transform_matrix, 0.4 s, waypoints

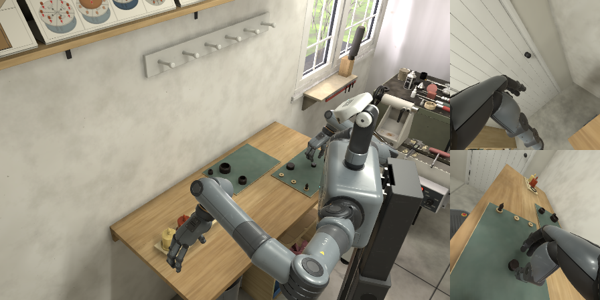R 135 -609 947, 0 0 -100, 80 61 0, 35, tips 17 21 123, 26 72 125, 6 73 125, -13 41 66. L 507 339 1230, 0 -1 -100, -56 -83 1, 96, tips 17 13 122, 29 -106 123, 6 -107 125, -18 -107 121. Camera 237 1042 2169, 18 -78 -60, -97 -24 2
right matrix: -0.606 0.795 0.002 0.135 0.795 0.606 -0.003 -0.609 -0.003 0.000 -1.000 0.947; gripper: 0.035; thumb: 0.017 0.021 0.123; index: 0.026 0.072 0.125; middle: 0.006 0.073 0.125; ring: -0.013 0.041 0.066
left matrix: 0.829 -0.559 0.003 0.507 -0.559 -0.829 -0.008 0.339 0.007 0.005 -1.000 1.230; gripper: 0.096; thumb: 0.017 0.013 0.122; index: 0.029 -0.106 0.123; middle: 0.006 -0.107 0.125; ring: -0.018 -0.107 0.121

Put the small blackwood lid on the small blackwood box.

right matrix: -0.605 0.796 0.001 0.134 0.796 0.605 -0.005 -0.608 -0.004 -0.002 -1.000 0.905; middle: 0.006 0.072 0.125
